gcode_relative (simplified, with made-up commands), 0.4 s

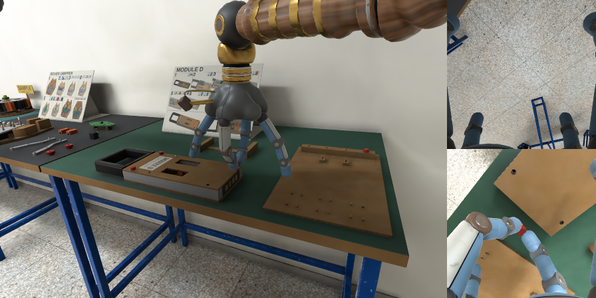R 470 -255 71, 1 5 -100, 100 -4 1, 8, tips 0 -14 177, 117 0 177, 0 14 177, -115 0 177. L 249 868 216, 0 0 -100, 0 -100 0, 195, tips 0 110 179, 110 0 179, 0 -110 179, -110 0 179. Base. Camera -25 -467 306, 84 41 -35, 42 -91 -6

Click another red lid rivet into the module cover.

T1 G91 G1 X-48.7 Y40.3 Z-5.7 A0.0 B0.0 C0.0 S0.0
